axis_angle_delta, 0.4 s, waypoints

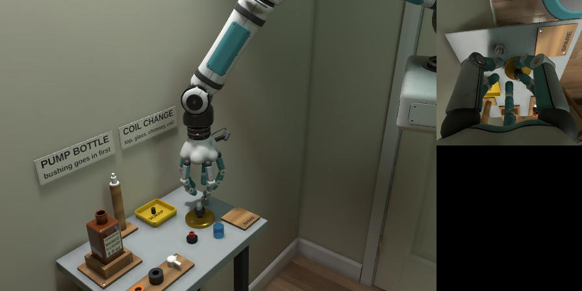R 616 181 80, 0 0 -100, -27 96 0, 42, tips 0 -29 147, 27 -9 146, 17 23 146, -17 23 147, -27 -9 147. Camera 169 1004 641, 39 -82 -43, -91 -42 -3

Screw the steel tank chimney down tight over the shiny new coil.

position: 1.1 -3.3 -1.9; rotation: 0.00 0.00 1.00 16.4; gripper: 4.4; thumb: 0.0 -0.1 0.0; index: 0.1 0.0 0.0; middle: 0.1 0.1 0.0; ring: -0.1 0.1 0.0; little: -0.1 -0.1 0.0
